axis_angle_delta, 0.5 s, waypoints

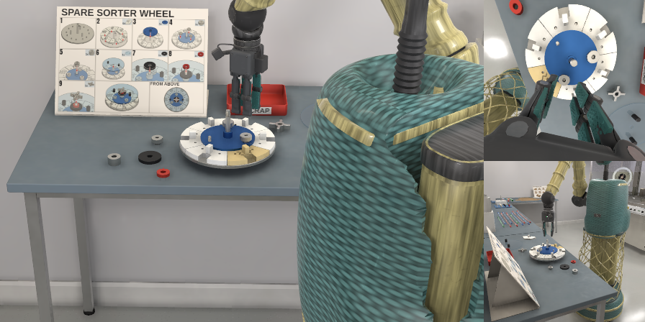R 686 -178 150, 0 0 -100, 44 -90 0, 34. Base. Camera -723 932 958, 69 -54 -47, -61 -79 2

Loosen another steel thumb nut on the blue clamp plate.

position: 0.0 -0.1 -7.5; rotation: -0.02 0.06 -1.00 1.8
base: 0.0 0.0 0.0
